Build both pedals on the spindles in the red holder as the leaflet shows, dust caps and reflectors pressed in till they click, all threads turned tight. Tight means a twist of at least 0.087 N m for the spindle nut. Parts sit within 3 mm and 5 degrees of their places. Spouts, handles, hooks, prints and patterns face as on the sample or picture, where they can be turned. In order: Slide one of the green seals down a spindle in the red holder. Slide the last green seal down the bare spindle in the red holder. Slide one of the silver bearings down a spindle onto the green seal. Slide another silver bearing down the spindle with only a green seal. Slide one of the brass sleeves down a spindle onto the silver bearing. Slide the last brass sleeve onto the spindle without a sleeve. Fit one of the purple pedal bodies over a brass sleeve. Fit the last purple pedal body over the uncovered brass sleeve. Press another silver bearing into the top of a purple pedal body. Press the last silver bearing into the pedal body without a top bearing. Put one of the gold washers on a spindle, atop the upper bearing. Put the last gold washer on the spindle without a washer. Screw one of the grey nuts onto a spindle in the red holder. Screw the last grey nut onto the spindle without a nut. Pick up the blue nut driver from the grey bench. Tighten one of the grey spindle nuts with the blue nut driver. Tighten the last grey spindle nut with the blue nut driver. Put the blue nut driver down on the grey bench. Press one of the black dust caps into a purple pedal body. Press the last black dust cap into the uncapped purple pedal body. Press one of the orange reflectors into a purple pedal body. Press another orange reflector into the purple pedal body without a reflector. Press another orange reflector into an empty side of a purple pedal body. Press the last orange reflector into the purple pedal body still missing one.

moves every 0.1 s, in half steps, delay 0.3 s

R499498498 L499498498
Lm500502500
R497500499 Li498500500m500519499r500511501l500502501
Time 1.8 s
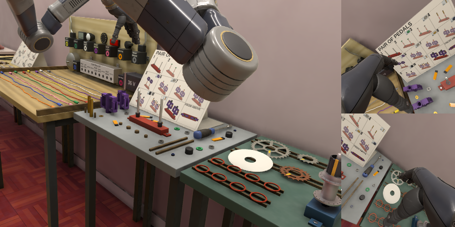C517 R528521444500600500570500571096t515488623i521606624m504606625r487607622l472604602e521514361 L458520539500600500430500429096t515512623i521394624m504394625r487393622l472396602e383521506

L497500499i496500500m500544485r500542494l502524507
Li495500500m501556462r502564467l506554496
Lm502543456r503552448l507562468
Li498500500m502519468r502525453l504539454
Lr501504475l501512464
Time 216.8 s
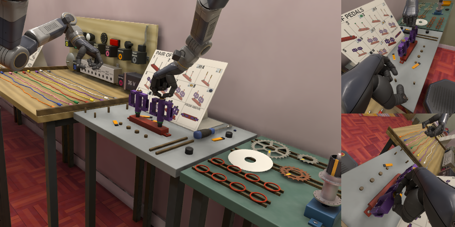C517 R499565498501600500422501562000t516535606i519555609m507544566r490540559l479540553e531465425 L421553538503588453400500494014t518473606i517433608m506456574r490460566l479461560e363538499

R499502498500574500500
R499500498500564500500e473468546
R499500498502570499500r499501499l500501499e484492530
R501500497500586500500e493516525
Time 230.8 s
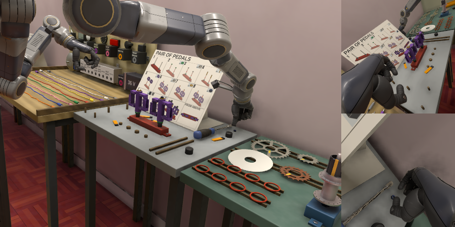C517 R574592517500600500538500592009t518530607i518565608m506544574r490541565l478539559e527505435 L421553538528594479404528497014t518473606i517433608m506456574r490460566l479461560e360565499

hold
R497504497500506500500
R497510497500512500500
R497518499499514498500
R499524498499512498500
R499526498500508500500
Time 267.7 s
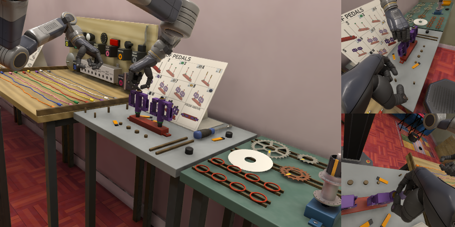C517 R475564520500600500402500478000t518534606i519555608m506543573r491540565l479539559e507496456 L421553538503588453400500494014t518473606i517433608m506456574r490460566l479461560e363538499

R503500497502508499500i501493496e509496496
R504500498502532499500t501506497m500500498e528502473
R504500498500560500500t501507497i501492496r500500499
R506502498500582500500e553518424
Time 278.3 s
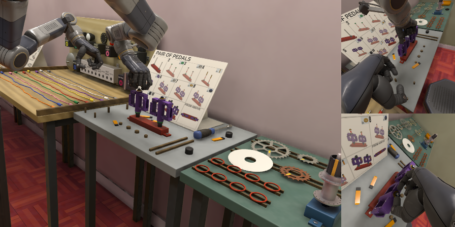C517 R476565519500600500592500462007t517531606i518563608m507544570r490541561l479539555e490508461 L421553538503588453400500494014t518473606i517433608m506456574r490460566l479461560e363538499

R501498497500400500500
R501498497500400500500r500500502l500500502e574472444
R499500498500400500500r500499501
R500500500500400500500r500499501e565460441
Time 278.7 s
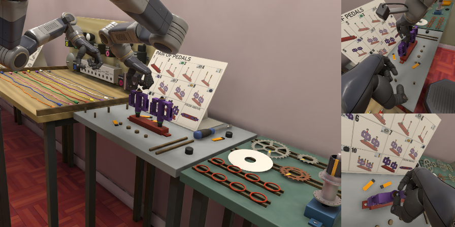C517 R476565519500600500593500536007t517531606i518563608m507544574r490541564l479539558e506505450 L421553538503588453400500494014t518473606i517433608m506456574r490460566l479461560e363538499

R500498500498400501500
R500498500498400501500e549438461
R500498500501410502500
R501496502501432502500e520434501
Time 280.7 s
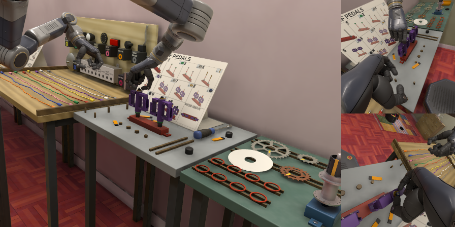C517 R475565520500600500400500499004t517534606i518561608m507544574r490540566l478539560e510496453 L421553538503588453400500494014t518473606i517433608m506456574r490460566l479461560e363538499

hold
Rt500500499i500498499
Rt501511495i502491494m500500498r500500498l501501498
Rt503519490i504484488m500500497r500500497l501500497
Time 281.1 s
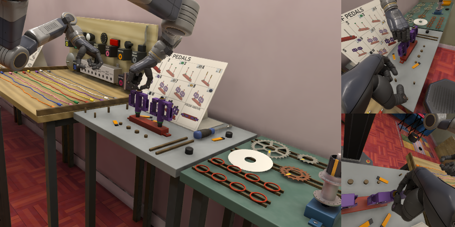C517 R475565520499600500402499478001t517534606i519556608m507544574r490540566l478539560e507494457 L421553538503588453400500494014t518473606i517433608m506456574r490460566l479461560e363538499

Rt503521487i505480485
R503500497500510500500m500500497r500500497l501500497
R503500497500534500500t503522486i505479484m500500497r500500497
R504500498502560499500m500500497l501500498
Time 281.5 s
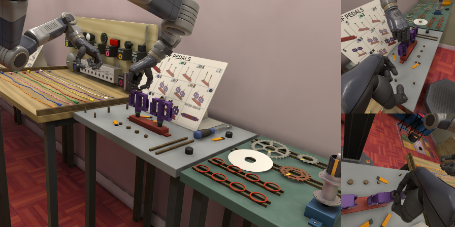C517 R475565520500600500402500478000t517535606i519555608m507544572r490540564l479539557e507494457 L421553538503588453400500494014t518473606i517433608m506456574r490460566l479461560e363538499

R506502498502584499500m500500497r500500497l500500498e558512425
R506502498500594500500
R505502496500592500500i505478483m500500497r500501497l500500498
R505502496500586500500e536484446
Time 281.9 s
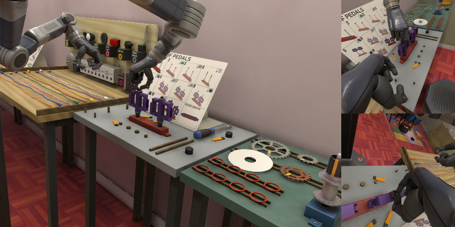C517 R475565520501600500401501510000t517536606i519556609m507544568r490540561l480539555e516496445 L421553538503588453400500494014t518473606i517433608m506456574r490460566l479461560e363538499

R505502496500578500500m500500497l500501498
R504502494500570500500m500501498r499501498
R504502494501564502500e511496478
R503502492501564502500e497542471
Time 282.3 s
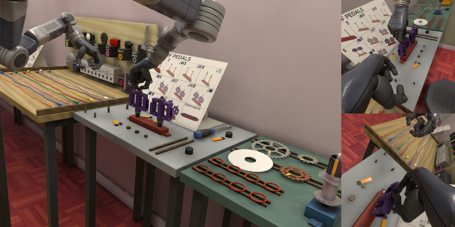C517 R476565520501600499428501569000t517536606i519556609m507544565r491541558l479539553e524493434 L421553538503588453400500494014t518473606i517433608m506456574r490460566l479461560e363538499

R501502493500568500500t504522485m500500499r500502499l500501500
R501502493500570500500
R501502493502578499500
R501502493502592499500
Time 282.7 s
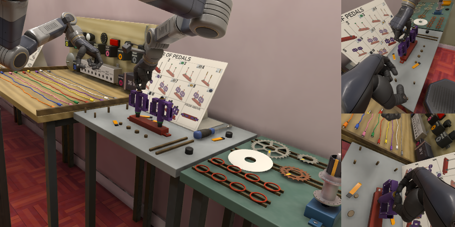C517 R476565520500600500469501595000t516536606i519556609m507545563r490541556l479540551e524497430 L421553538503588453400500494014t518473606i517433608m506456574r490460566l479461560e363538499

R501502493500602500500e442564532
R501502493500604500500
R500502494500596500500e435534559
R496502495500580500500
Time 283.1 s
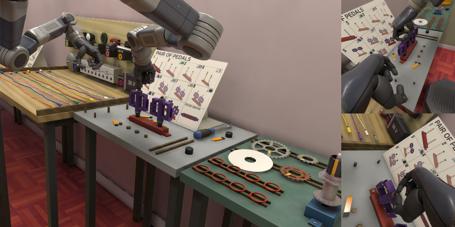C517 R476565520500600500530500595000t515536607i519556609m507545562r490543556l478541551e515511432 L421553538503588453400500494014t518473606i517433608m506456574r490460566l479461560e363538499

R496502495499554498500
R497502497499524498500
R497502497t509522484i505480484l500501499
hold
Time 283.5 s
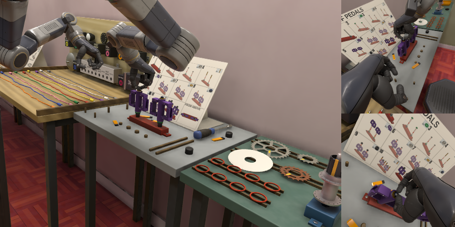C517 R477565519500600500581500558000t513536607i519555609m507545562r490543556l478541551e504516442 L421553538503588453400500494014t518473606i517433608m506456574r490460566l479461560e363538499

hold
R496500500t504512493i502489493
Rt499500500i500499500l500499501
Rt499498500i500501500
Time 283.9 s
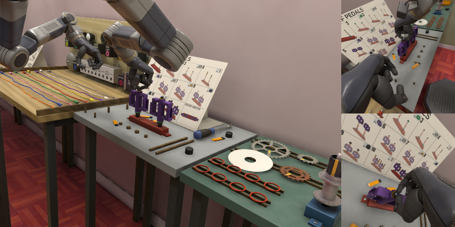C517 R477565519501600500584499554000t514536607i519555608m507545562r490543556l478542551e503517443 L421553537503588453400500494014t518473606i517433608m506456574r490460566l479461560e363538499

R494496500t498497500i498503500
R496484500t499495500i499505500
R498470496t501493501i499508500m500499503r500499502l501500501
R500460496t503497500i499507499m500499507r500496504l501499504e508482510
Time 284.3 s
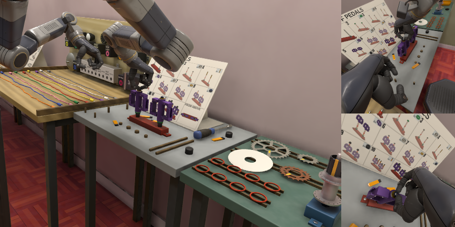C517 R477565519501600500584499554000t514535607i519555609m507545562r490543556l478541551e503517443 L421553538503588453400500494014t518473606i517433608m506456574r490460566l479461560e363538499

R500458496t504499500i499504499m500498507r500499505l501499503e509480511
R501472497m499499507r500499503l501499505
Rm499500505r500500502l501499504
Rr500501504l500499504
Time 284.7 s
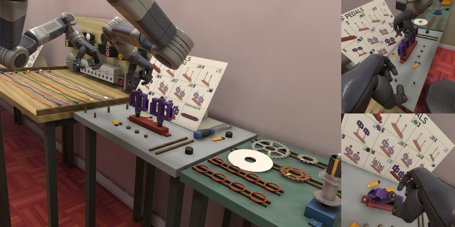C517 R476558519501600500584499554009t515529607i518563608m507543567r490541559l478540554e504513445 L421553538503588453400500494014t518473606i517433608m506456574r490460566l479461560e363538499

Rr500501504l500499502
Rm500501502r500500503l500500502
L501496497
R499498498r500499501e502506504 Le495508509
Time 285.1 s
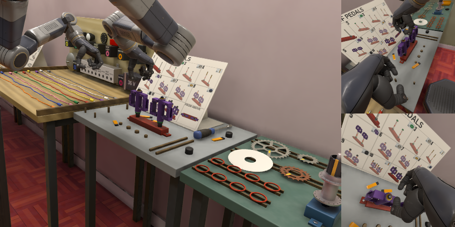C517 R476556519501600500584500554009t517530607i518564608m506543573r490541563l478539558e505513445 L421553538503588453400500494014t518473606i517433608m506456574r490460566l479461560e363538499

Rr500499501e504514505 Le495516513
Re505518507 Le495522515
Re505520507 Le496524517
R500496496e506522508 Le495526519
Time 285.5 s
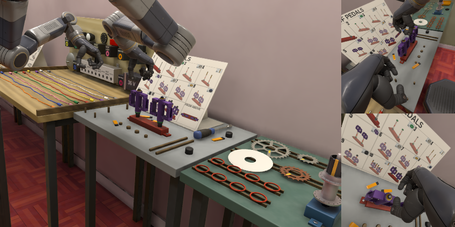C517 R476556519501600500584500554009t517530607i518564608m506544574r490541565l478539560e505515446 L421553538503588453400500494014t518473606i517433608m506456574r490460566l479461560e363540501

Re505522511 Le494528522
Re505522511 Le495528524
R499500498e505522511 Le496526523
Re504520509 Le498524520
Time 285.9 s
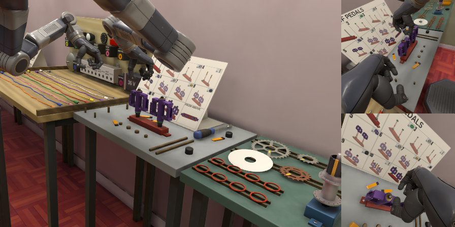C517 R476556519501600500584499554009t517530607i518564608m506544574r490540566l478539560e506519448 L421553538503588453400500494014t518473606i517433608m506456574r490460566l479461560e362546504

Re503518507 Le496520517
Re502514506 L500500496e497514514
R501500497 Le499510509
hold
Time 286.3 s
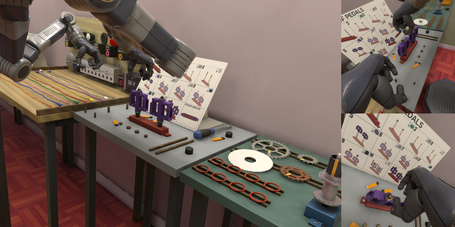C517 R476556519501600500584500554009t517530607i518564608m506544574r490540566l478539560e506524450 L421553538503588453400500494014t518473606i517433608m506456574r490460566l479461560e361551509

L499500498
hold
hold
hold
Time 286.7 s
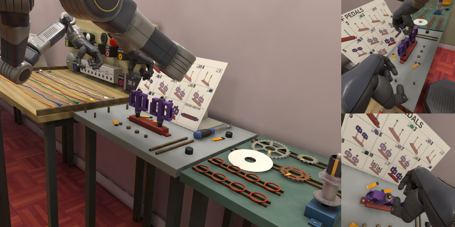C517 R476556519501600500584500554009t517530607i518564608m506544574r490540566l478539560e506525451 L421553538503588453400500494014t518473606i517433608m506456574r490460566l479461560e361552510

Rt501500500i500500501
Rt501496505i499506508m500500506r500500502
Rt501483515i497520516m499507526r499500519l501497507
Rt500470517i499532515m498533545r498513543l500503531
Rt499466511i503531508m498556543r496549553l496531547
Rt499474503i504521501m499551525r498565536l492562536
Rt498486499m500534506r500547514l492560513
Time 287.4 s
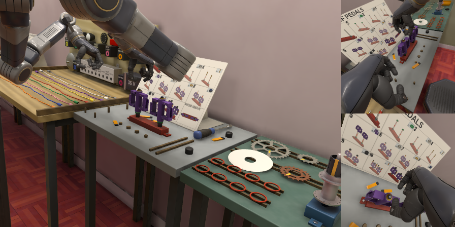C517 R476556519501600500584500554026t518520617i516578621m505545591r490538577l479537564e506525451 L421553538503588453400500494014t518473606i517433608m506456574r490460566l479461560e361552510

Ri503503499m500515499r501522499l498534497
Rt498498499m500507499r500510498l500512494
R502498495t499506501i501495501m500493500r500498499l501497501 L498498496501500497500
R508498494501504502500t499513501i500490500m500487500r500490499l500494503 L498498496506500493500
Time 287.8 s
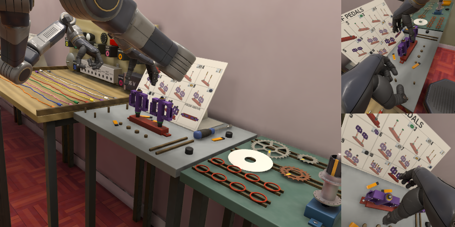C517 R476556519501600500584500554096t516489624i519604625m504602626r488599623l472596606e506525450 L421553538503588453400500494014t518473606i517433608m506456574r490460566l479461560e361552510

R520500490503512501500t500516501m500487500l500493504 L498498496513500488500e487506484
R537500485503520501500t500512500i500495498m500488500r500489500l500488503 L498498494520500481500e473506472
R553498481503524501500t500511500i500493499m500488500r500488500 L497498493523500478500e475510460
R564498476503530503500t500513500i500489500m500488500r500488500l500488501 L499498492518500482500e491512463
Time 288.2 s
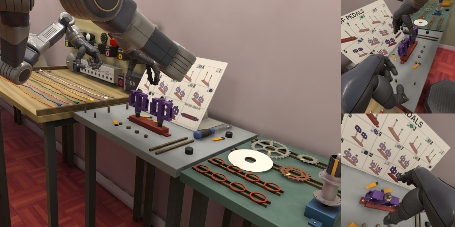C517 R478556519500600500586500552083t515497625i521594627m504596625r488595622l472596607e507525449 L421553538506590456400503494014t518473606i517433608m506456574r490460566l479461560e360553507

R569500474503534503500t500512500i500487500m500488500r500488500l500494500 L500500496512500487500e503510475
R572500475503536503500t500510500i500488500m500493500r500495500l500494500 L501500497506500493500
R573500477503536503500t500502500i500495500m500495500r500495500l500495500
R572500475505536502500t500502500i500495500m500497500r500496500
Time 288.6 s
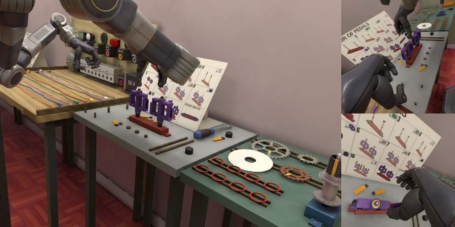C517 R490556515499600503594500533055t515513625i521584625m504582625r488582621l472582609e511527444 L421553537519593469402518495014t518473606i517433608m506456574r490460566l479461560e357556500

R571500473504536500500i500499500m500499500e516500476
R571500473503534501500t501512498i500493499m500497499
R570504476503534503500t500501500i500499500m499500500
R564514476503536503500t501510498i500494499m500496499 L499498498
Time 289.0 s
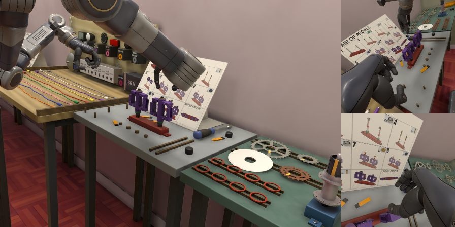C517 R505556510498600506600502506042t515518625i521575625m504575625r488575622l472577609e514529438 L421553538521593471402520495014t518473606i517433608m506456574r490460566l479461560e357556499

R560526478503536503500t499496501i500502501m500500501
R556538479505536502500
R551546481504536500500
R549552482503536501500t500497500e494512492
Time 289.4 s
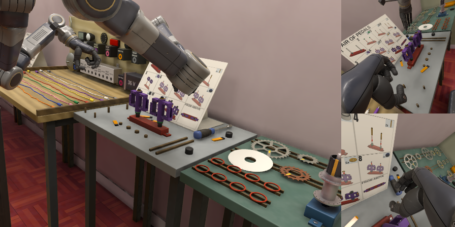C517 R520558505497600509598504479031t516525624i521570625m504572625r488574622l472576609e515531434 L421553538521593471402520495014t518473606i517433608m506456574r490460566l479461560e357556500

R547554483503534503500e495510493
R546554481505534502500e494510496
R544552482505534502500
R541546483503532501500
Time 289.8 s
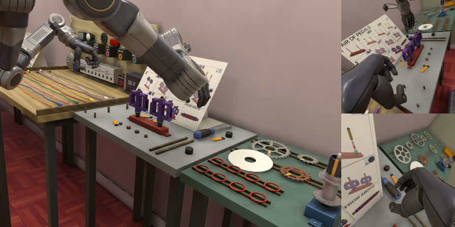C517 R532569502499599512589507454038t515521624i521573626m504573626r488574622l472576609e513534431 L421553538521593471402520495014t518473606i517433608m506456574r490460566l479461560e357556500

R533538486503526501500
R522526491503516501500
R513514495502510499500
R505506496
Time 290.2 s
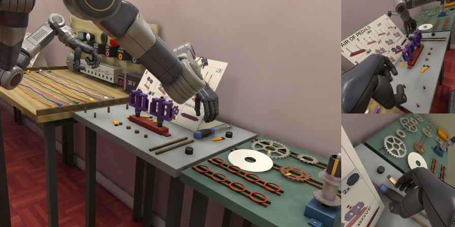C517 R541580498500599515574510434038t515520624i521573626m504573626r488574622l472576609e512536432 L421553538521593471402520495014t518473606i517433608m506456574r490460566l479461560e357556500

hold
hold
R502506499
R502514499
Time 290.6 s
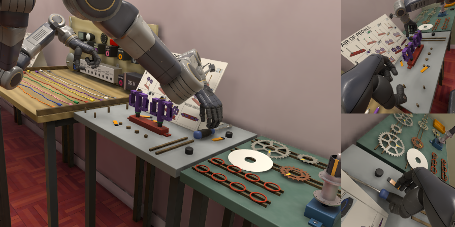C517 R544584498501599516570511429038t515520624i521573626m504573626r488574622l472576609e511536432 L421553538521593471402520495014t518473606i517433608m506456574r490460566l479461560e357556500

R502524499
R500528500
R499528498
R498526496t500504500i500494500m500495500r500496500l501495500
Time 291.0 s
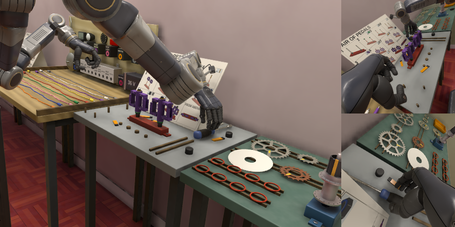C517 R545586498501599516570511429038t515520624i521573626m504573626r488574622l472576609e510537432 L421553538521593471402520495014t518473606i517433608m506456574r490460566l479461560e357556500

R498518496t500505500i500493500m500494500r500495500
R499508498i500493499r500495500l500495500
Rt500504500i500493499m500494499r500495500l500495500
R499500498t500499500i500494500m500499500r500495500l500495500
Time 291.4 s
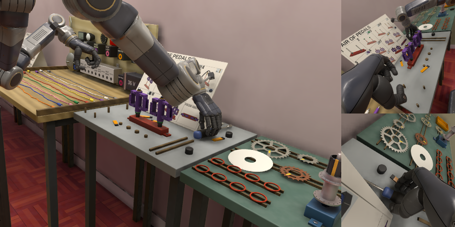C517 R544592498501599516570511429034t515522624i521570626m504571626r488572622l472574609e509538432 L421553538521593471402520495014t518473606i517433608m506456574r490460566l479461560e357556500

Rr499500500l500495500
Rt500510498i500498499m500498499r500499500l500494500
Rt502527492i500491496m500493497r500497499
Rt504540484i500483493m500489496r500495498
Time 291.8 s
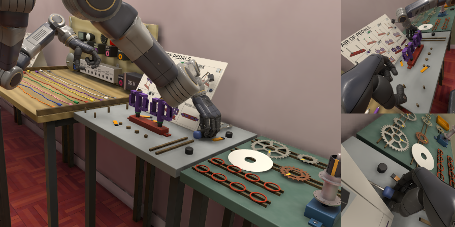C517 R545593498501599516570511429028t515522625i521563626m504567626r488566622l472568609e509538432 L421553538521593471402520495014t518473606i517433608m506456574r490460566l479461560e357556500

R501500497t504540483i499480492m501488496r500494498l501498500
Rt503539483i499479491m501487495l501497499
Ri499478491
hold
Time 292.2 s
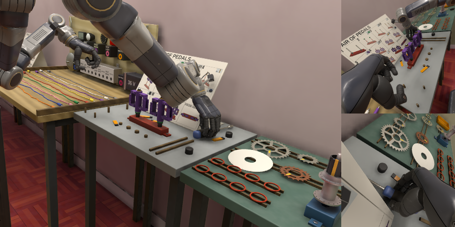C517 R544593498501599516570511430023t516527624i521564625m503567625r487566621l472564609e509538432 L421553538521593471402520495014t518473606i517433608m506456574r490460566l479461560e357556500

hold
hold
Re490508506
Re473520509
Re466526512
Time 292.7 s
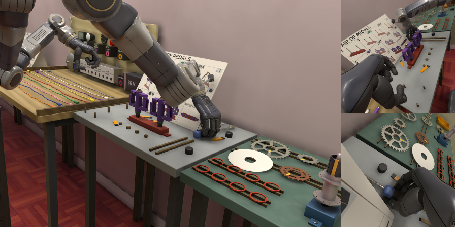C517 R545593498501599516570511429023t517527624i522563625m504566625r487566621l473562609e509538432 L421553538521593471402520495014t518473606i517433608m506456574r490460566l479461560e357556500

Re464524513
Rt500538483r501495499l501499500e463522515
Re463518515
Re466516516
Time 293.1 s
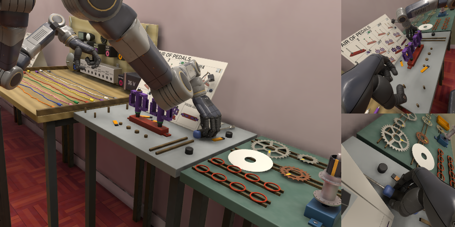C517 R545593498501599516570511429023t517527624i522563625m504566625r487566621l473562609e502543434 L421553538521593471402520495014t518473606i517433608m506456574r490460566l479461560e357556500

Re464514517
Rr501494498e464512519
Re464508519
Re465506521
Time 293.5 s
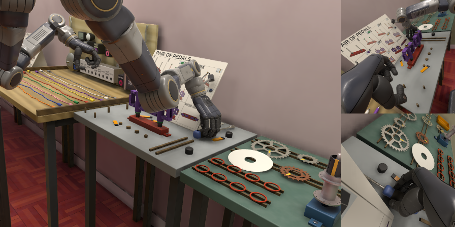C517 R545593498501599516570511429023t517527624i522563625m504566625r488566622l473562609e494547437 L421553538521593471402520495014t518473606i517433608m506456574r490460566l479461560e357556500

Re467504520
Re468502522
Re466500523
Re467498524
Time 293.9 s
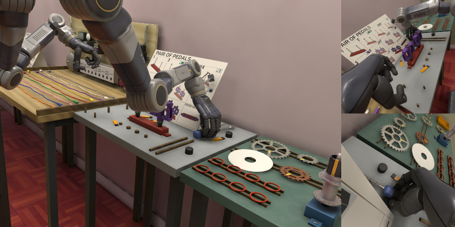C517 R545593498501599516570511429023t517527624i522563625m504566625r488566622l473562609e486549441 L421553538521593471402520496014t518473606i517433608m506456574r490460566l479461560e357556500

Re469496524
Re469494524
Re469492525
Rt499538483e469490525
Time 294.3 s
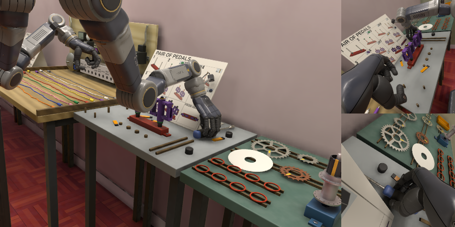C517 R545593498501599516570511429023t517527624i522563625m504566625r488566622l473562609e479549445 L421553538521593471402520495014t518473606i517433608m506456574r490460566l479461560e357556500

Re470488527
Re470484527
Re473482528
Re473480528
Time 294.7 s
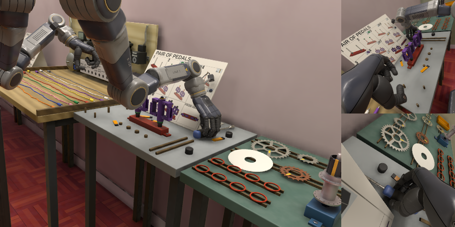C517 R545593498501599516570511429023t517527624i522563625m504566625r488566622l473562609e472547450 L421553538521593471402520495014t518473606i517433608m506456574r490460566l479461560e357556500

Re475476528
Re475474530
Re478472531
R499498498e483474527
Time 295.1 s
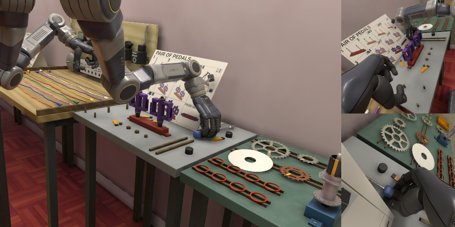C517 R545593498501599516570511429023t517527624i522563625m504566625r488566622l473563609e465543456 L421553538521593471402520495014t518473606i517433608m506456574r490460566l479461560e357556500

R499492498e491482515
R498484496
R500472494
R499458492
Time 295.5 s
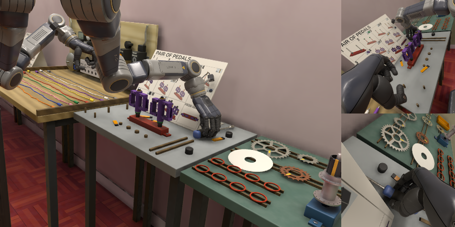C517 R544593498501599516570511430023t517527624i522563625m504566625r488566622l473563609e461538461 L421553538521593471402520495014t518473606i517433608m506456574r490460566l479461560e357556500

R495442489t498538483l502498500
R490428480
R486416471
R482408466e479486511
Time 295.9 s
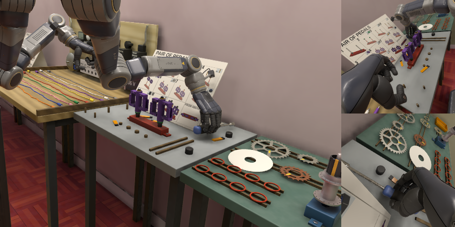C517 R544586497501599516570511429023t517527624i522563625m504566625r488566622l473563609e459537462 L421553538521593471402520495014t518473606i517433608m506456574r490460566l479461560e357556499

R481404464e480480515
R480404463e485478515
R482406462e491478515
R482412466499496498500e493480514
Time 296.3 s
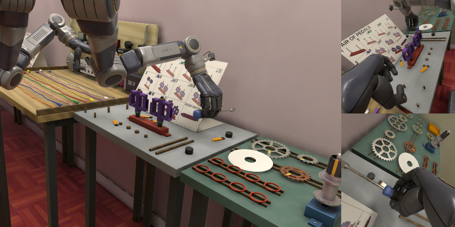C517 R541567491501599516570511429023t516527624i522563625m504566625r488566622l474563609e454534464 L421553538521593471402520495014t518473606i517433608m506456574r490460566l479461560e357556500

R481426475500490496500e489486509
R481444484501486493500i498478491m501487495l500498499
R478464494502480488500
R477480503503472486500
